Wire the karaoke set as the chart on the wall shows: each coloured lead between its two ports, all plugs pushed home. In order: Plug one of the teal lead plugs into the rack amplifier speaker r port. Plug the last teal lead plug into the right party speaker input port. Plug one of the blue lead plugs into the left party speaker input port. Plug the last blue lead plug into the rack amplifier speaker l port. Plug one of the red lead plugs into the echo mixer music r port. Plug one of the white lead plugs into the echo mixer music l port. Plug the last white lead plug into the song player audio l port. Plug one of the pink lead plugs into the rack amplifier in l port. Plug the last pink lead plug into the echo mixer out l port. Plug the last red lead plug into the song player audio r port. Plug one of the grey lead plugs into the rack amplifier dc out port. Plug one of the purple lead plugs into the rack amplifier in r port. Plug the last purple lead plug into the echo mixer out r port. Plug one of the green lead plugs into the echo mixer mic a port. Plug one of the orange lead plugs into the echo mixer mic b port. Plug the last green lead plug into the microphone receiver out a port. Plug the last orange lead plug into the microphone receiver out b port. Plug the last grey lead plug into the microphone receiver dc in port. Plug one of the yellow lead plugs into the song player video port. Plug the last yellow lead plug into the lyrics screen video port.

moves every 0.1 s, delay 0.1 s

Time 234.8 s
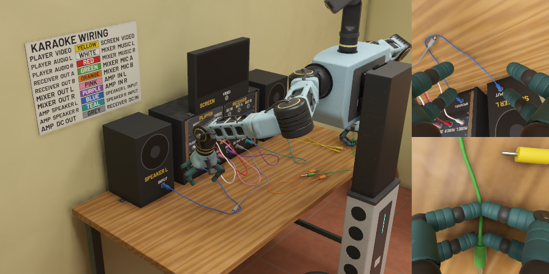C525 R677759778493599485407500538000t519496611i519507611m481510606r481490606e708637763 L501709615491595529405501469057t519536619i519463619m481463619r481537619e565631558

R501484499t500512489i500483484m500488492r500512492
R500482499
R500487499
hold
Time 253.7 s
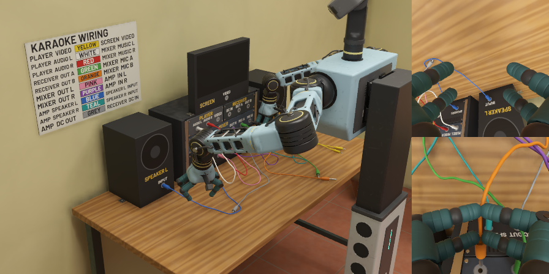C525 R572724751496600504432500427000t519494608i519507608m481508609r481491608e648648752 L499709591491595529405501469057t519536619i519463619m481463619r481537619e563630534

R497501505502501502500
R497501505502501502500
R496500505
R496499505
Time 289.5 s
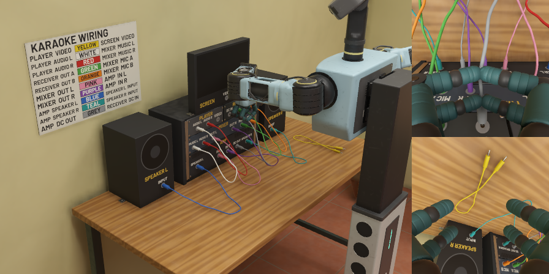C525 R662708771470595506478500402057t519463619i519536619m481537619r481463619e725627713 L545704728496600503432500427000t519506609i519494609m481495608r481509607e535639651

hold
hold
hold
hold
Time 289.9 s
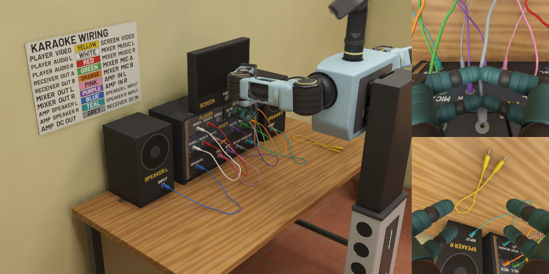C525 R662708771470595506478500402057t519463619i519536619m481537619r481463619e725627713 L545705728496600504432500427000t519506609i519494609m481495608r481509608e535639650

hold
hold
L498500499500501500500
L496500500500502500500
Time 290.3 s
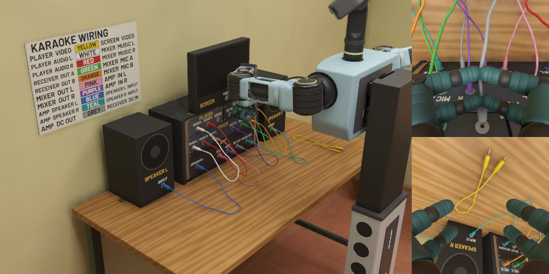C525 R662708771470595506478500402057t519463619i519536619m481537619r481463619e725627713 L545705728496600504432500427000t519506609i519494609m481495608r481509608e535639650

L495501501500503500500
L495501502501504500500
L494501502
L494500503
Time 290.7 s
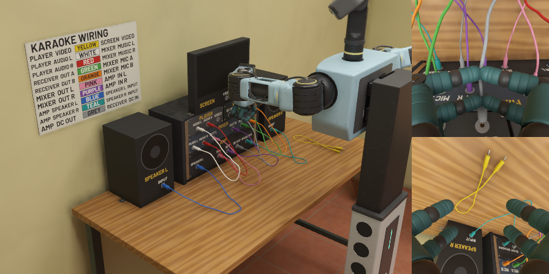C525 R662708771470595506478500402057t519463619i519536619m481537619r481463619e725627713 L543705729496600504430500429000t519506609i519494609m481495608r481509608e536640651

L495498503
L496497503
L496496503
L494496503i500510492r500493495
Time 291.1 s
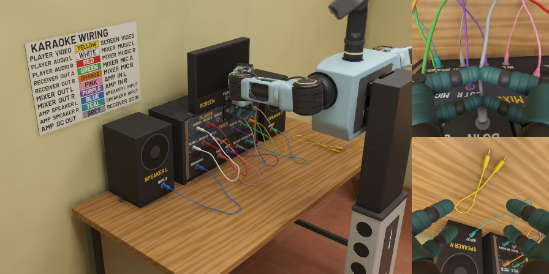C525 R662708771470595506478500402057t519463619i519536619m481537619r481463619e725627713 L542705730496600504429500430000t519506609i519494609m481495608r481509608e537640652

L493497504t500492494i500512490m500509492r500491493
L492499505t500491493i500514489m500511491r500489491
L491500505t500489491i500515486m500513488r500487489
L490500506t500488490i500517484m500514486r500486487
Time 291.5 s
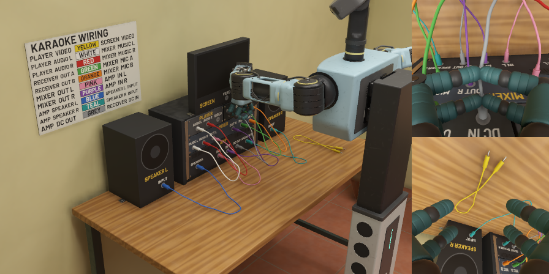C525 R663708770470595507478500402057t519463619i519536619m481537619r481463619e725627713 L541704731496600504429500430000t519506609i519494609m481495608r481509608e538640653

L490500506t500487489i500518483m500516485r500484485
L492500505i500518482m500516484
hold
L494501503e502495502
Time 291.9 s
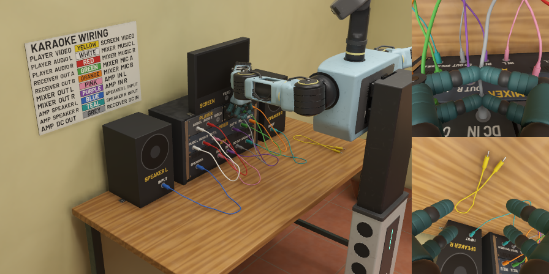C525 R663708770470595507478500402057t519463619i519536619m481537619r481463619e725627713 L540704731496600504429500430000t519505609i519494609m481495608r481509608e540640654

L496501501
L497501499
L498500498
L499500498
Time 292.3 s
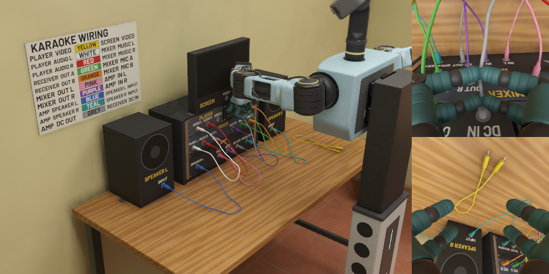C525 R663708770470595506478500402057t519463619i519536619m481537619r481463619e724626713 L540704731496600505429500430000t519505609i519494609m481495608r481509608e539638653

hold
hold
hold
R500501502t500505497i500495496m500494496r500505496
R500504506t500512491i500488491m500488491r500512491 Lt500493495i500513490m500510492r500489492
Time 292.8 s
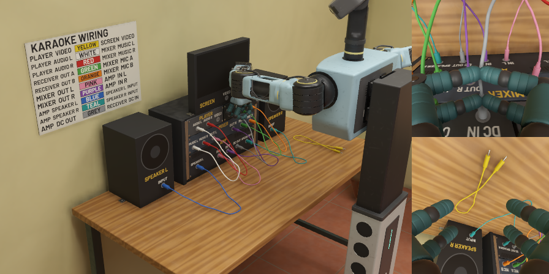C525 R662708771470595506478500402057t519463619i519536619m481537619r481463619e724626713 L540704731496600505429500430000t519505609i519494609m481495608r481509608e538638653

R499510514500502500500i500489491m500489491r500511491 L499500499t500510505i500494504m500492505r500506504
R498514520500507500500t500503499i500495499m500495499r500505499 L499499498t500525509i500474509m500473510r500524510
R498518524500523498500t500501498i500499498m500498498r500501498 L503493495t500526509i500468510m500467511r500529511
R497520524499540497500t500502499i500498499m500498499r500502499 L506486489t500523505r500527507
